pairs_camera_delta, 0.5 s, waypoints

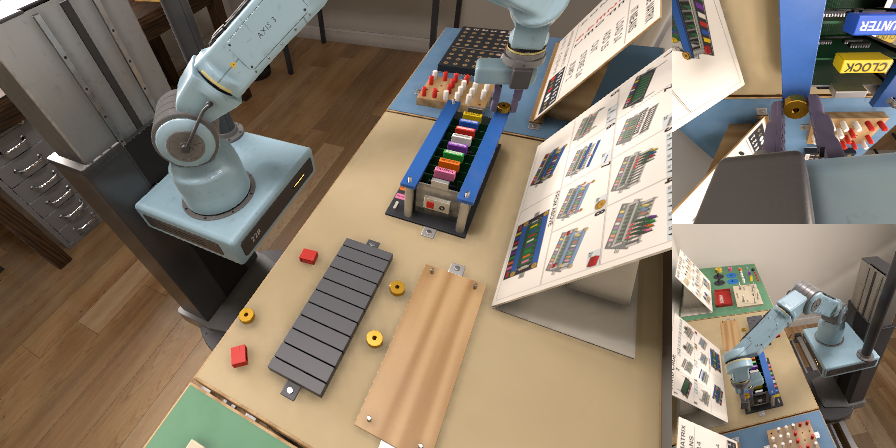R 348 -236 749, 12 64 76, -95 -14 27, 24. Base. Camera 567, -11 -64 -76

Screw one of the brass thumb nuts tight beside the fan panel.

position x=-10 y=+6 z=-6 rotation rx=+8.1 ry=+43.6 rz=+50.5 grip=-24 | base forward=+0 left=+0 turn_left=+0.0
